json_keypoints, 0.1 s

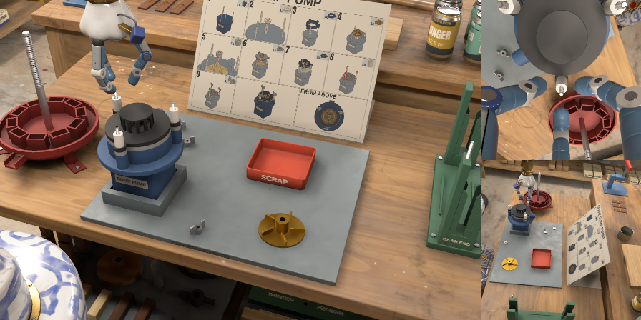R 499 15 1037, 0 -1 -100, -49 87 -1, 34, tips 0 -25 146, 21 12 146, -22 13 147. Base. Camera -247 -452 1530, 75 24 -62, 31 -95 1
{"arm": {"points": [499.4, 16.5, 1157.2, 512.6, -8.4, 1037.5, 486.2, 38.4, 1036.9], "thumb": [0.0, -24.9, 146.3], "index": [21.3, 12.4, 146.4], "middle": [-21.5, 12.6, 146.7]}, "base": [0.0, 0.0, 0.000]}

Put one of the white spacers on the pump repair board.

{"arm": {"points": [505.4, 27.8, 1133.8, 519.2, 3.6, 1014.0, 493.3, 50.3, 1013.5], "thumb": [0.0, -25.0, 146.5], "index": [21.4, 12.5, 146.3], "middle": [-22.1, 13.0, 146.4]}}
